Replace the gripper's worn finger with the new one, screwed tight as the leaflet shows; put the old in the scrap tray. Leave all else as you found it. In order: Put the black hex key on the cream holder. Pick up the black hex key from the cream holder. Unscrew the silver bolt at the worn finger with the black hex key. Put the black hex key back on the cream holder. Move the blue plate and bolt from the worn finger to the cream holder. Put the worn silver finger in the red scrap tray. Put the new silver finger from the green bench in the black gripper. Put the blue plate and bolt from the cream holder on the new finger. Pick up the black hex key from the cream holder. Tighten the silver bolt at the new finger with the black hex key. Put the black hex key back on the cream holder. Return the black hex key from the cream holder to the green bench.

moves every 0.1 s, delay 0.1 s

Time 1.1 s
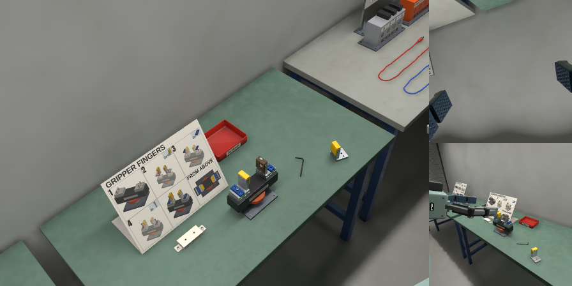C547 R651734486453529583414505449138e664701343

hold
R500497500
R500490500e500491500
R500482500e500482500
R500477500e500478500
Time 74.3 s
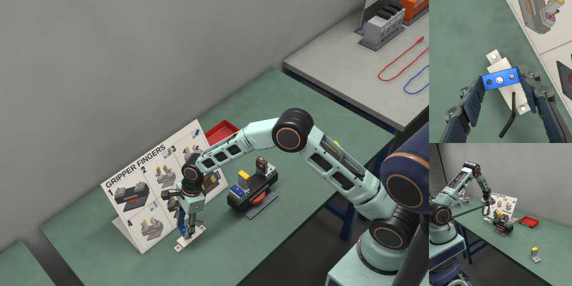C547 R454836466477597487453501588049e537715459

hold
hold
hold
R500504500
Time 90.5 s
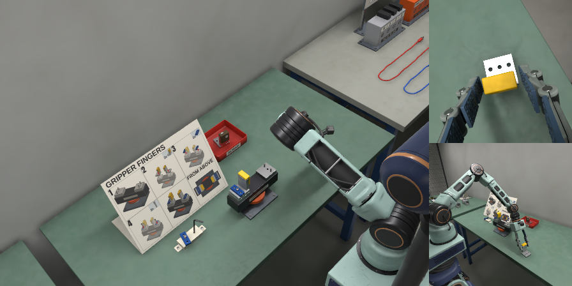C547 R586841543544586525551499414055e538719465

R500499500500500501474
hold
hold
hold
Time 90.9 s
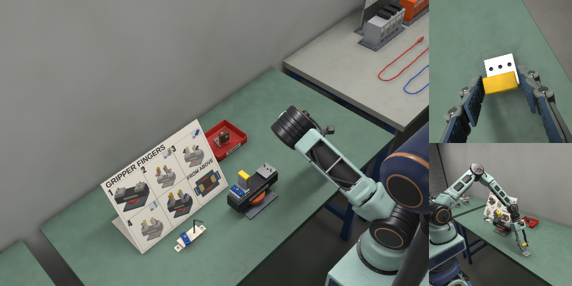C547 R586841543543587525551500414043e539718465

hold
hold
hold
hold
R499489500
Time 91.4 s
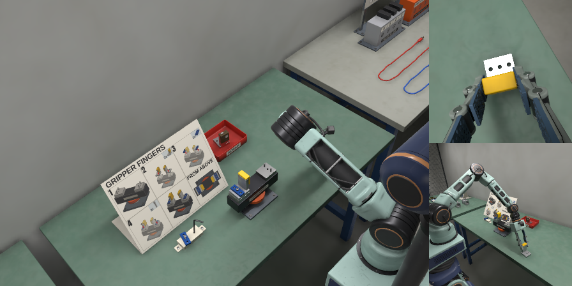C547 R586841543543587525551500414039e539718465

R496478498
R485470494500498500500
R473468489500497499500
R465468486500496499500
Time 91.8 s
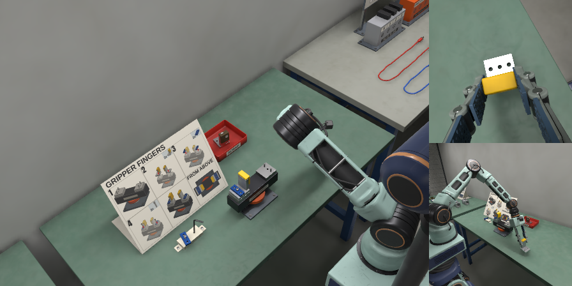C547 R581831541542587526553500415039e540713460

R461469484500496499500
R461472484500496499500
R460473485500495499500
R458473484500495500500
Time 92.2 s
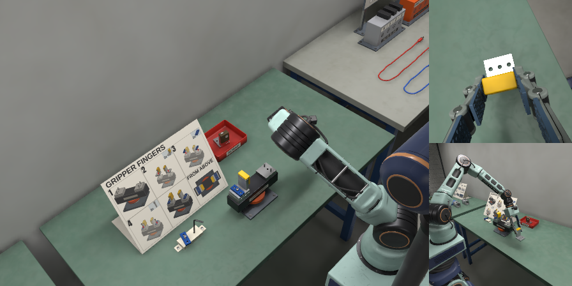C547 R564818534541586529558499419039e537706445

R459476483499495500500
R458477483500495500500
R458479483500496499500
R458481483500496499500
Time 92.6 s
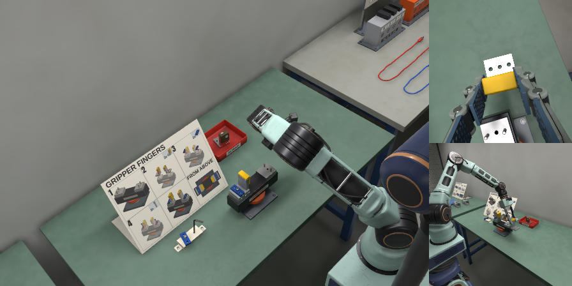C547 R546808527539586532564499423039e537702433

R463487485500496499500
R473497490500496500500
R484505494
R494506498
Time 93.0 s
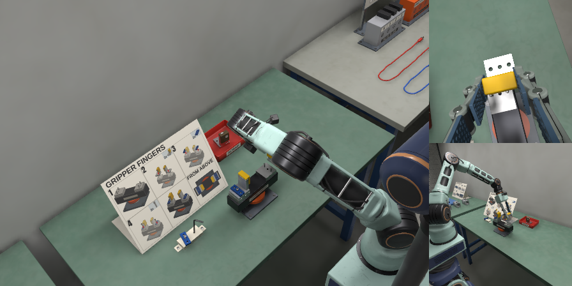C547 R532804521538586534568498427039e535702426

hold
hold
R500499500
R498500499
R489501495
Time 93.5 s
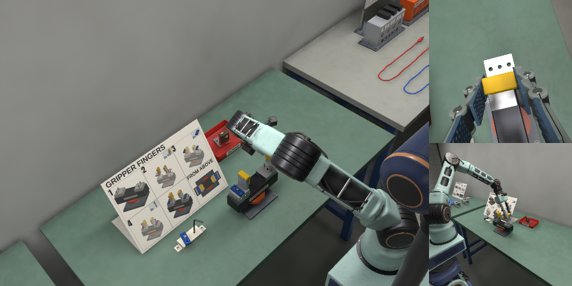C547 R531805520538586534568499427039e535703426

R481502492
R480505491500500500500
R484507493
R492505496
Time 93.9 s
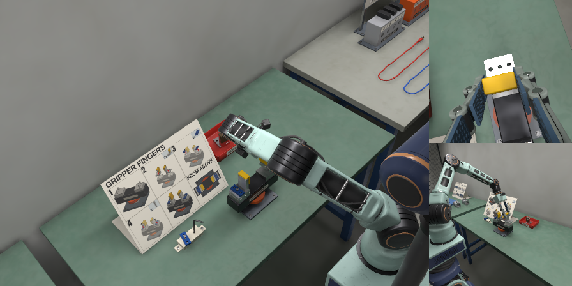C547 R524806518538586534568499427039e532705424

hold
hold
hold
R500500500
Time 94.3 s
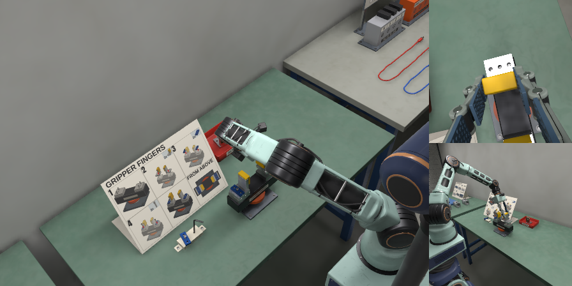C547 R522808517537586534568499427039e532706424

R500502501
R500504501
R500505500
R501505499
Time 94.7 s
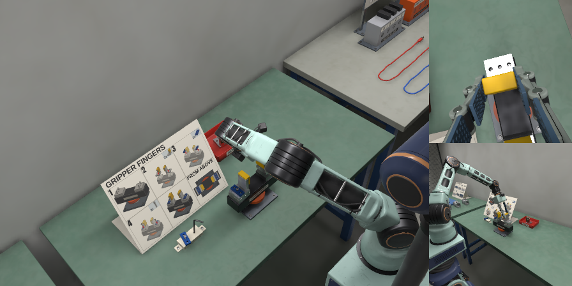C547 R522809517537586534568499427039e531707424

R500499500
hold
hold
R500500500
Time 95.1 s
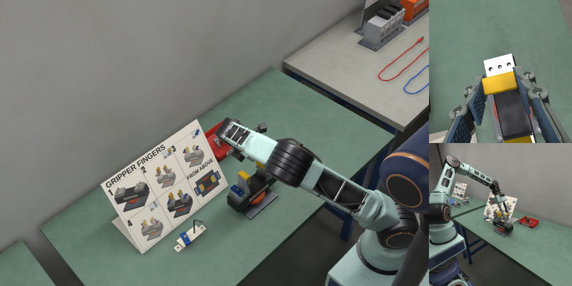C547 R522808517537586534568499427039e531707424

hold
hold
R501494500500501500500
R501489499
R500487499
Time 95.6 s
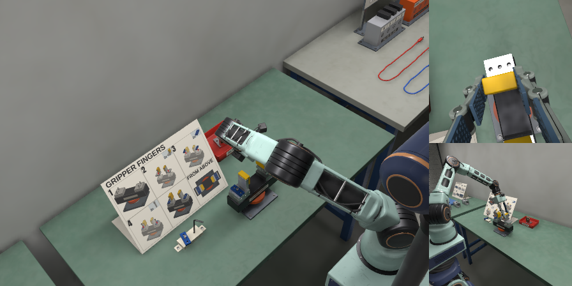C547 R522808517538586534568499427039e531706424

R500490499
R500495500
hold
hold
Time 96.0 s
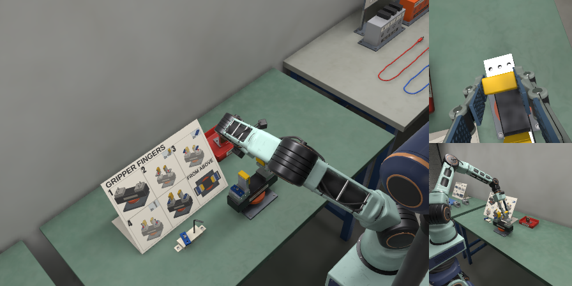C547 R522804517537587533568499427039e533704424

R505497504
R510496508
R511496509
R509496508
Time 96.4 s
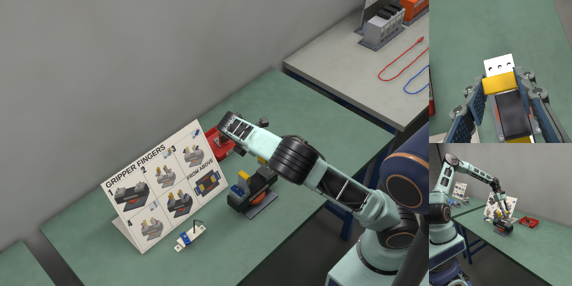C547 R524803518538586533568499426039e534704425

hold
R501499502
hold
hold
